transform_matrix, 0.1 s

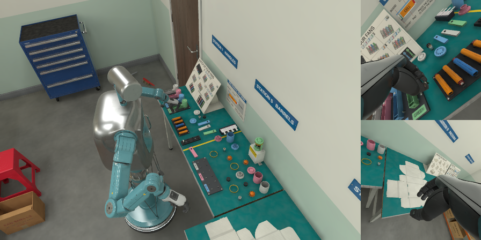R 287 -521 330, 1 0 -100, 91 -42 1, 38, tips 15 20 125, 21 73 125, 4 73 125. L 317 431 79, 1 -1 -100, -98 -22 -1, 3, tips 15 -37 124, 21 -55 125, 4 -55 125. Base. Camera 324 -1121 1536, 1 70 -71, 99 -9 -7
right matrix: 0.422 0.906 0.008 0.287 0.906 -0.422 0.003 -0.521 0.006 0.006 -1.000 0.330; gripper: 0.038; thumb: 0.015 0.020 0.125; index: 0.021 0.073 0.125; middle: 0.004 0.073 0.125
left matrix: 0.222 -0.975 0.008 0.317 -0.975 -0.222 -0.007 0.431 0.008 -0.007 -1.000 0.079; gripper: 0.003; thumb: 0.015 -0.037 0.124; index: 0.021 -0.055 0.125; middle: 0.004 -0.055 0.125
base: 0.000 0.000 0.000

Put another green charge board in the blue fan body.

right matrix: 0.422 0.906 0.008 0.287 0.906 -0.422 0.002 -0.521 0.005 0.006 -1.000 0.330
left matrix: 0.224 -0.975 0.008 0.303 -0.975 -0.224 -0.003 0.483 0.005 -0.007 -1.000 0.079; gripper: 0.000; thumb: 0.016 -0.047 0.121; index: 0.020 -0.047 0.123; middle: 0.004 -0.052 0.124
